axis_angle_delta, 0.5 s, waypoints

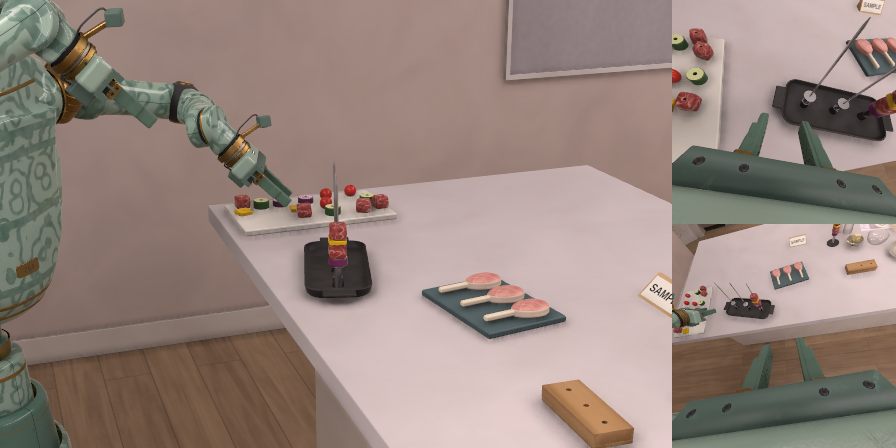R 525 -125 391, 48 52 -70, 74 -67 0, 34. L 489 386 117, 64 32 -70, 44 -90 0, 43. Base. Camera 1447 -1416 734, -40 86 -32, 91 42 -1

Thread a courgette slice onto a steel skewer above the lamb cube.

right position: 0.0 0.0 0.0; rotation: -0.70 -0.04 -0.71 0.1
left position: -12.8 15.7 -3.3; rotation: 0.09 0.96 0.27 0.3
base: 0.0 0.0 0.0
